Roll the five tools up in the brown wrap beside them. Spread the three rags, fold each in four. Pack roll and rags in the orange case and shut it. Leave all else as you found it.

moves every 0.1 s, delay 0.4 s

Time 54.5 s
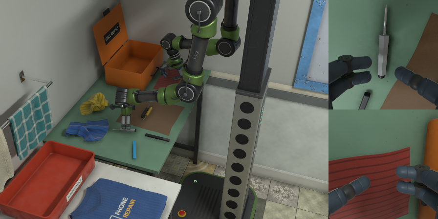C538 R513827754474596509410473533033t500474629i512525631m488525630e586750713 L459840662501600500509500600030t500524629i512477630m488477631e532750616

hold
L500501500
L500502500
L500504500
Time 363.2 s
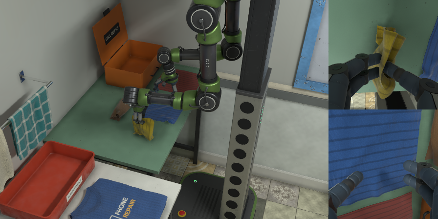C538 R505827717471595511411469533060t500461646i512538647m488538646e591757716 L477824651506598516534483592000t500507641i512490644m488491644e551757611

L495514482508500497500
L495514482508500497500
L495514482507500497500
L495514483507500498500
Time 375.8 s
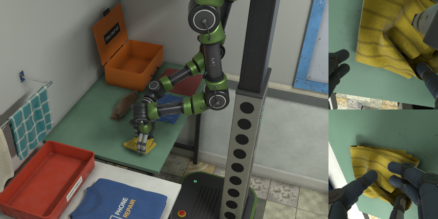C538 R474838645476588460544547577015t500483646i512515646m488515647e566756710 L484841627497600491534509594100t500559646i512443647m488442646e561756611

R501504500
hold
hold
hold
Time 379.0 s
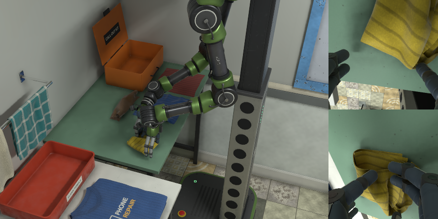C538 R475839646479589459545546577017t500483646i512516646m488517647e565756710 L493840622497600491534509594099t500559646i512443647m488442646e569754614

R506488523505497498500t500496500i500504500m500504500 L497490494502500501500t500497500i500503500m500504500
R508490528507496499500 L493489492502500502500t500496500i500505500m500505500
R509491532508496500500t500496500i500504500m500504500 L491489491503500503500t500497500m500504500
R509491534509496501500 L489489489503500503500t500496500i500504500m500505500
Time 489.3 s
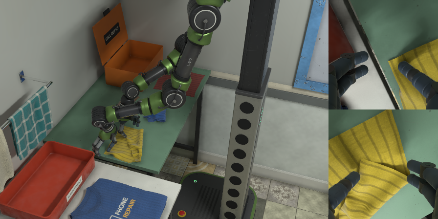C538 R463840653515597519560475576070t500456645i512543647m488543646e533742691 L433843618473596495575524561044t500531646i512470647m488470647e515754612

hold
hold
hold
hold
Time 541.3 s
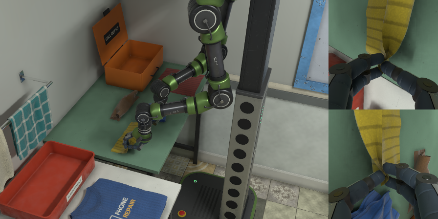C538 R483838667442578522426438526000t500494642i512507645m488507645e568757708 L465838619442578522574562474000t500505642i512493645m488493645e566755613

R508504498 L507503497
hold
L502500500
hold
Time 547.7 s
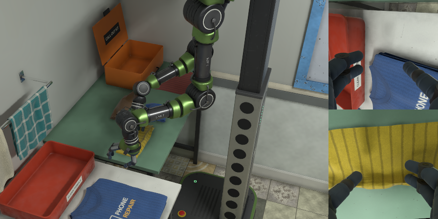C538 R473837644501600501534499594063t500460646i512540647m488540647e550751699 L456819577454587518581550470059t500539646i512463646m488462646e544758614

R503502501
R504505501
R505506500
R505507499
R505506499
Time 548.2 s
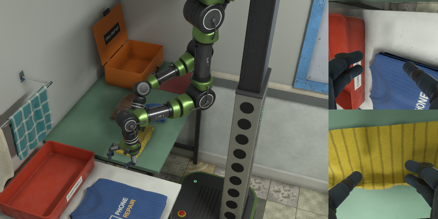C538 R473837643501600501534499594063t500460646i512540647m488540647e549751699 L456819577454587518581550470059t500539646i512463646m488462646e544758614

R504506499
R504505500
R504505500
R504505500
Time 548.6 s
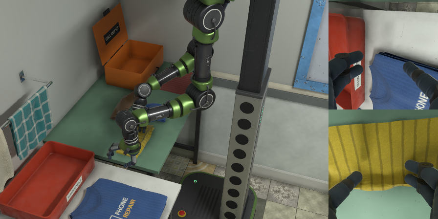C538 R474840643501600501535499594063t500460646i512540647m488540647e550751699 L456819577454587518581550470059t500539646i512463646m488462646e544758614

R504505499
R504505499
R504505499
R504505500
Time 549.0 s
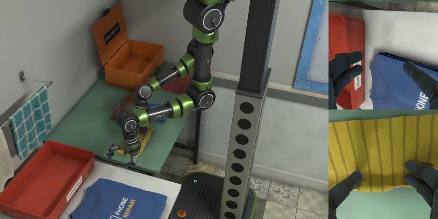C538 R475842643501600501534499594063t500460646i512540647m488540647e550751699 L456819577454587518581550470059t500539646i512463646m488462646e544758614

R503504500
R502503500
Rt500499500
hold
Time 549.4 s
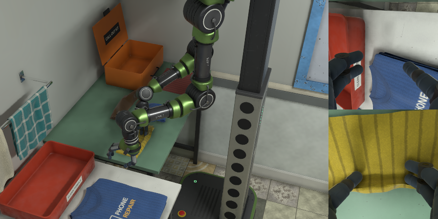C538 R476844642501600501534499594063t500460646i512540647m488540647e549751698 L456819577454587518581550470059t500539646i512463646m488462646e544758614

hold
Rt500501500i500499500m500499500
Rt500509499i500493499m500493499
R502502501t500518497i500486498m500486498
Rt500524494i500482497m500482497
Rt500518496i500485498m500485498
Rt500508499
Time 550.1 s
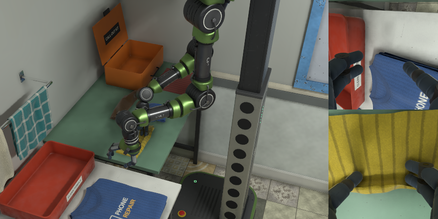C538 R476844642500600501534499594063t500460645i512540647m488540647e549751698 L456819577454587518581550470059t500539646i512463646m488462646e544758614

Rt500500502i500496501m500496501
Rt500495502i500501501m500502501
Rt500489503i500507502m500507502
Rt500486503i500510502m500510502
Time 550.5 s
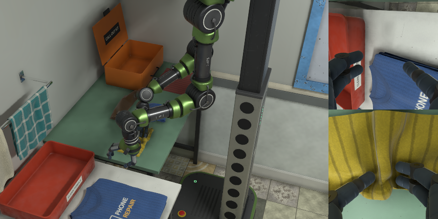C538 R477845642501600501534499594025t500482641i512524644m488524644e549751698 L456819577454587518581550470059t500539646i512463646m488462646e544758614

Rt500487503i500510502m500510502
Rt500490502i500509501m500509501
Rt500492501i500507501m500507501
Rt500493501
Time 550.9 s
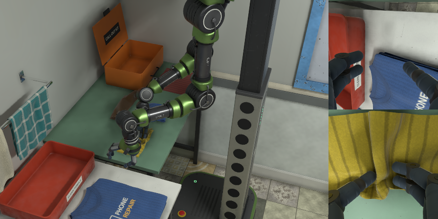C538 R476845642501600501534499594026t500479643i512522645m488522645e549751698 L456819577454587518581550470059t500539646i512463646m488462646e544758614

Rt500501500i500497500m500497500
Rt500505499
Rt500514497i500490498m500490498
Rt500521494i500484496m500484496
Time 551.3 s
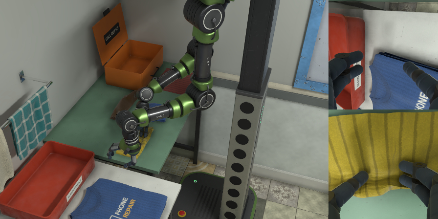C538 R476844642500600501534499594048t500467645i512532647m488532647e549751698 L456819577454587518581550470059t500539646i512463646m488462646e544758614

Rt500520494i500483496m500483496
Rt500512497i500489498m500489498
Rt500502501i500496500m500496500
Rt500498502i500500501m500499501
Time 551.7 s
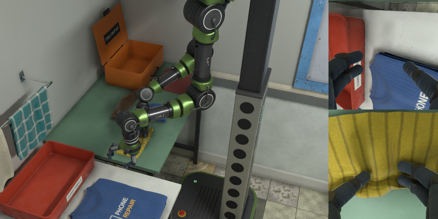C538 R476845642501600501534499594034t500475644i512527646m488526646e549751698 L456819577454587518581550470059t500539646i512463646m488462646e544758614

Rt500496503i500502502m500501502
Rt500492503i500505502m500505502
Rt500489503i500507502m500507502
Rt500491503i500507502m500508502
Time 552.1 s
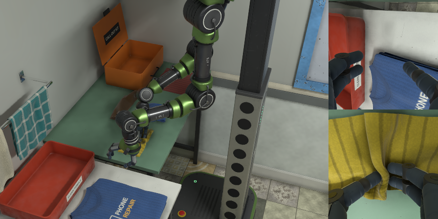C538 R476845642501600501534499594009t500489641i512515644m488515644e549751698 L456819577454587518581550470059t500539646i512463646m488462646e544758614

Rt500493502i500507502m500507502
Rt500500501i500500501m500500501
Rt500505499i500495499m500495499
Rt500514495i500489497m500489497
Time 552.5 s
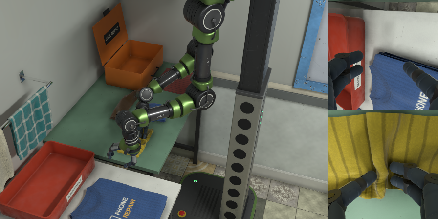C538 R476845642501600501534499594021t500480644i512519645m488519645e549751698 L456819577454587518581550470059t500539646i512463646m488462646e544758614

Rt500520491i500484494m500484494
Rt500515494i500487496m500487496
Rt500506498i500493498m500493498
Rt500503500i500495499
Rt500508498i500491497m500491497
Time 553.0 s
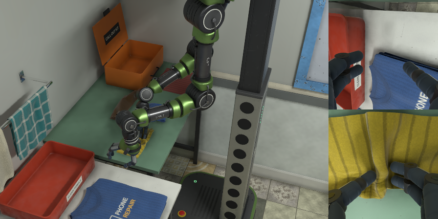C538 R476845642501600501534499594016t500484643i512517645m488517645e549751698 L456819577454587518581550470059t500539646i512463646m488462646e544758614

Rt500509497i500490497m500490497
hold
Rt500507498i500491497
Rt500506498i500493497m500492497
Rt500503499i500495498m500494498
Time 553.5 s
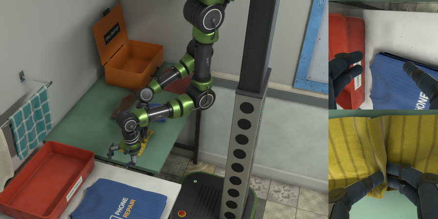C538 R476845642501600501534499594000t500494641i512510644m488511644e549751698 L456819577454587518581550470059t500539646i512463646m488462646e544758614

Rt500501501i500496499m500496499
Rt500498502i500499500m500498500
R502498501500500501500t500497502m500499500
R502496501500500502500i500500501
R501492500500500503500t500497502i500501501m500500501
R501488500501500504500t500499501i500500501
R501486500501500505500t500504499i500496499m500496499
R501486500501500505500t500508497i500494498m500494498
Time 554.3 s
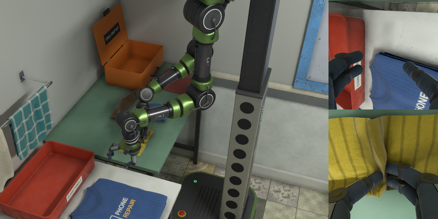C538 R476845642501600501535499594001t500491643i512510645m488510645e549751698 L456819577454587518581550470059t500539646i512463646m488462646e544758614

R501486499501500505500t500505498i500496498m500496498
R500486499502500505500t500502499i500498499m500498499
R501487499502500505500t500501500i500499500m500499500
R500487499502500505500t500499500i500500501
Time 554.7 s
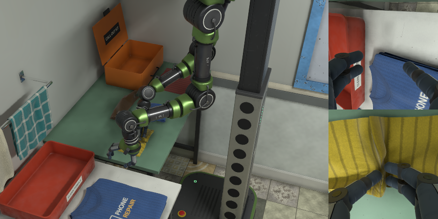C538 R476841642496600502535500594002t500490644i512510646m488510646e553752700 L456819577454587518581550470059t500539646i512463646m488462646e544758614

R500488499501500505500t500499501m500500501
R501490499501500504500t500501500i500499500m500499500
R501492499501500503500t500508497i500494497m500494497
R500491498501500502500t500515493i500488495m500488495
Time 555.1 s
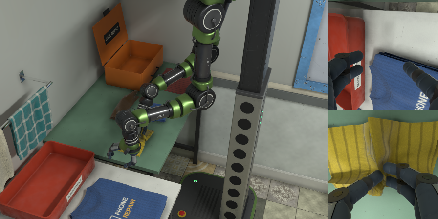C538 R476836642489599504535500594000t500491644i512509646m488509646e557754701 L456819577454587518581550470059t500539646i512463646m488462646e544758614

R498488496501500503500t500516492i500487494m500487494
R498484494501500504500t500496503i500502502m500502502
R498482492501500505500t500497504i500501503m500501503
R498482492501500505500t500499501i500499500m500499500
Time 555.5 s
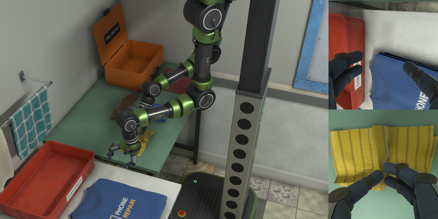C538 R476833641485599505535500594000t500493643i512507646m488507645e559754702 L456819577454587518581550470059t500539646i512463646m488462646e544758614

R497483491501500504500t500510495i500490496m500491496
R497484491500500504500t500513493i500488495m500489495
R497486491499500503500t500506498i500494498m500495498
R499491494499500502500t500499501i500500501m500500501
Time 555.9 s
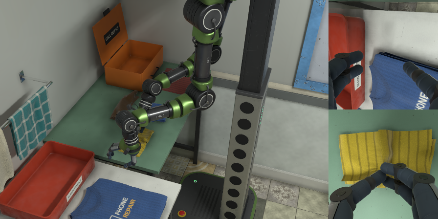C538 R475828639481598507535500594000t500495644i512505646m488505646e560755702 L456819577454587518581550470059t500539646i512463646m488462646e544758614

Ri500501500
Ri500499499
Rt500501500
R502502502500500499500t500500501i500499499m500500499
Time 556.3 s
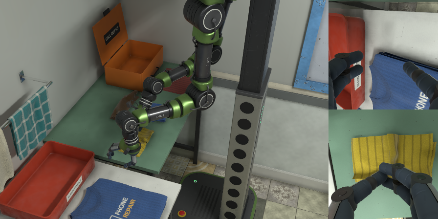C538 R473823636476597507535502594000t500497643i512503646m488503645e560754701 L456819577454587518581550470059t500539646i512463646m488462646e544758614

R503505503499500497500t500499500i500501500
R505511505499500494500t500490501i500509501m500509501
R507516507498500491500t500485501i500514501m500514501
R508520508498500490500t500491501i500508501m500509501
R509521509497500489500t500492500i500508500m500508500
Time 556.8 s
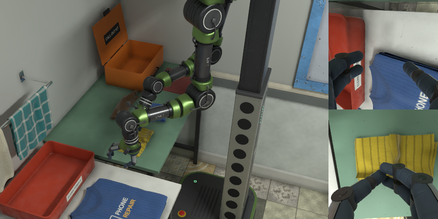C538 R473822635476597507535502594000t500495645i512504646m488504646e560754701 L456819577454587518581550470059t500539646i512463646m488462646e544758614

R509521508497500490500t500495500i500506500m500506500
R509521507498500491500t500491500i500509500m500509500
R508519506498500492500t500494500i500507500
R507516504499500494500t500488500i500513500m500512500
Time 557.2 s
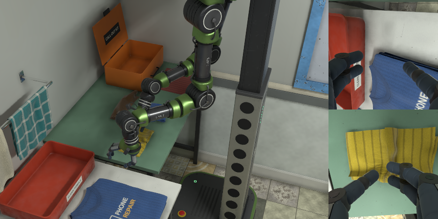C538 R475827637485599505535501594014t500484646i512515647m488515647e558754700 L456819577454587518581550470059t500539646i512463646m488462646e544758614

R505510503499500496500t500487500i500513500m500513500
hold
hold
hold
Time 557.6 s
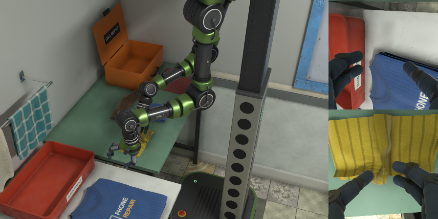C538 R478835640497600502535499594030t500476646i512523647m488523647e555753700 L456819577454587518581550470059t500539646i512463646m488462646e544758614

hold
R501500500
R501501500
R501502500t500501500i500499500m500499500
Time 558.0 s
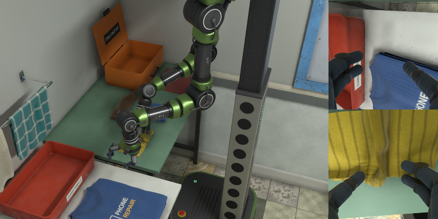C538 R479838640500600501535499594054t500464646i512535647m488535647e554753700 L456819577454587518581550470059t500539646i512463646m488462646e544758614

R501503500t500505499i500496499m500496499
R500505500t500503500i500498500m500498500
R500506500t500505499i500496499m500496499
R500506500t500501500i500499500m500499500
R501506501m500499500
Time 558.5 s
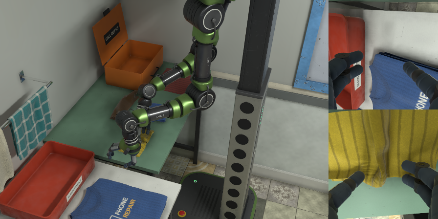C538 R479838640500600501535499594055t500463646i512535647m488536647e554753700 L456819577454587518581550470059t500539646i512463646m488462646e544758614

R501506501
R501506500t500503500i500497500m500498500
R500506500t500502500i500498500
R500506500t500507499i500495499m500495499
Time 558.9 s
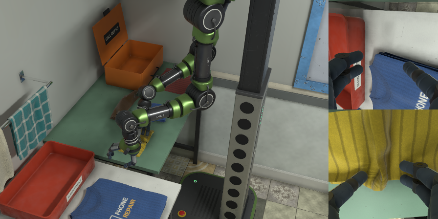C538 R479840640500600501535499594047t500468645i512532646m488532646e553752699 L456819577454587518581550470059t500539646i512463646m488462646e544758614

R500505500t500514497i500489498m500489498
R501504500t500517495i500487497m500486497
R501503500t500510497i500491498m500490498
Rt500503500i500496500m500495500
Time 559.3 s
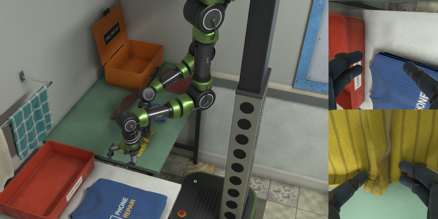C538 R479843640500600501535499594044t500469645i512530646m488531646e551751698 L456819577454587518581550470059t500539646i512463646m488462646e544758614

Rt500498502i500499501m500499501
Rt500497503i500501502m500501502
Rt500497502
hold
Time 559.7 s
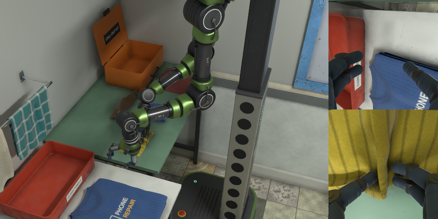C538 R478845640500600501535499594017t500485641i512519644m488519644e550751697 L456819577454587518581550470059t500539646i512463646m488462646e544758614

Rt500499501
hold
Rt500498501i500502501m500503501
R501501501t500495501i500504501m500505502
Rt500493501i500506501m500507502
Rm500507501
Rt500495500i500505500m500507501
Rt500496500i500504500m500507501
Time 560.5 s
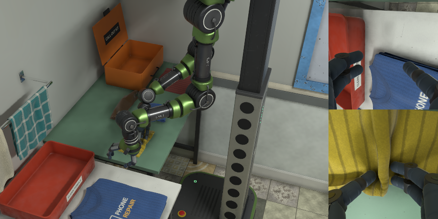C538 R478845640500600501535499594021t500480645i512519646m488518645e550751697 L456819577454587518581550470059t500539646i512463646m488462646e544758614

Ri500504500
Rt500503500i500498500m500500501
Rt500508498i500495499m500496499
Rt500515495i500488497m500489497
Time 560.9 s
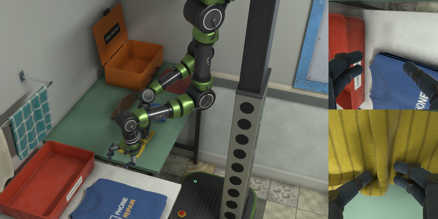C538 R478844640500600501535499594032t500474645i512524646m488523646e550751697 L456819577454587518581550470059t500539646i512463646m488462646e544758614

Rt500520492i500484495m500484495
Rt500516494i500486496m500486496
Rt500508498i500492499m500492499
Ri500495500m500495500
